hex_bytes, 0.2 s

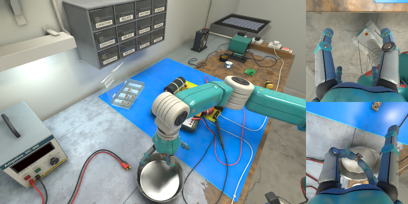R 53 479 268, 1 100 0, 35 -1 -94, 11, tips 0 -13 111, 85 0 118, 0 11 111, -79 0 120. L 322 464 51, 0 100 0, -9 0 100, 126, tips 0 73 123, 73 0 123, 0 -73 123, -73 0 123. Camera 1338, 2 67 74, 100 -3 0

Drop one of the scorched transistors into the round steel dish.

70A8AA81F800800800FFF800800800800800800800800800800800800800800800800800800000800800800800800800800800800800800800
